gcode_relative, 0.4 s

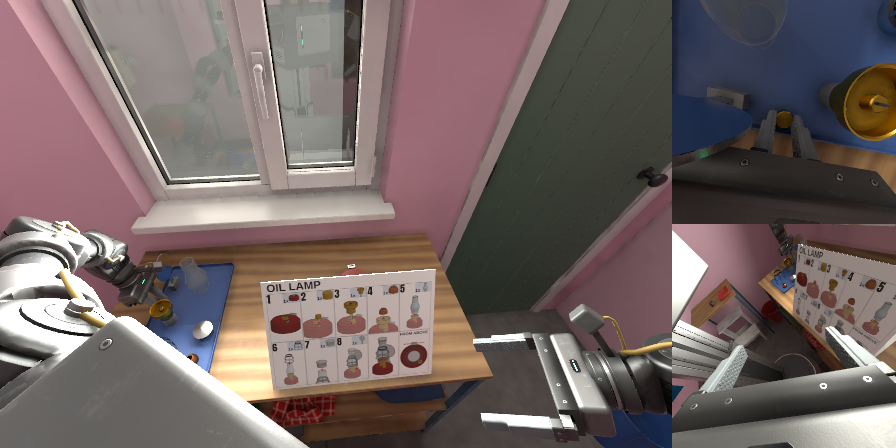R 348 -90 1136, -26 81 -53, 96 15 -24, 110. L 257 751 805, 13 -20 -97, -83 -55 0, 22. Base. Camera 123 40 1575, 64 35 -68, 48 -88 0

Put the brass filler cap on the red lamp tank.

T2 G91 G1 X-0.8 Y1.9 Z12.7 A0.0 B0.0 C0.0 S0.0
